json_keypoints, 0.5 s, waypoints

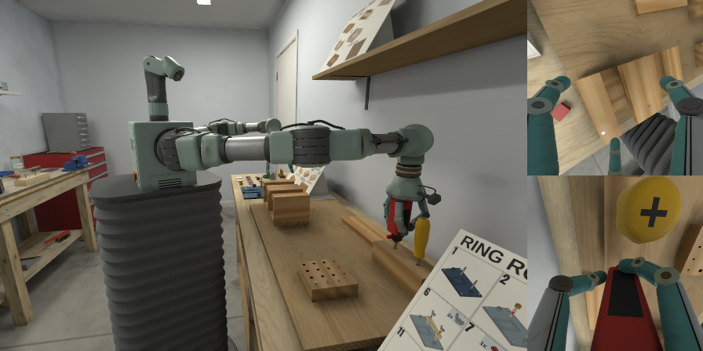R 552 -571 159, 5 4 -100, -68 73 0, 40, tips 0 -22 144, 31 -4 142, -19 23 146. L 585 58 206, -2 -46 -89, -13 -88 46, 138, tips 0 77 147, 67 -38 146, -67 -38 147. Base. Camera -116 -954 462, 49 84 -22, 86 -50 -1
{"right": {"points": [545.7, -575.4, 279.1, 572.0, -592.5, 159.5, 531.3, -548.9, 159.2], "thumb": [0.0, -22.1, 144.2], "index": [31.3, -3.7, 142.4], "middle": [-19.2, 22.8, 145.9]}, "left": {"points": [587.4, 113.8, 312.1, 574.5, -10.9, 241.9, 594.5, 127.8, 169.3], "thumb": [0.0, 77.0, 146.8], "index": [66.6, -38.3, 146.4], "middle": [-66.5, -38.4, 146.8]}, "base": [0.0, 0.0, 0.000]}

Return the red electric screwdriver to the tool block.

{"right": {"points": [544.9, -576.8, 281.6, 586.6, -610.3, 162.0, 514.9, -533.5, 161.6], "thumb": [0.0, -45.0, 146.5], "index": [50.0, 35.0, 145.3], "middle": [-39.4, 23.4, 146.6]}, "left": {"points": [539.7, -14.9, 305.4, 511.1, -89.1, 185.7, 567.9, 58.4, 185.1], "thumb": [0.0, 77.7, 146.3], "index": [66.5, -38.2, 146.4], "middle": [-66.8, -37.7, 146.7]}, "base": [0.0, 0.1, 0.000]}
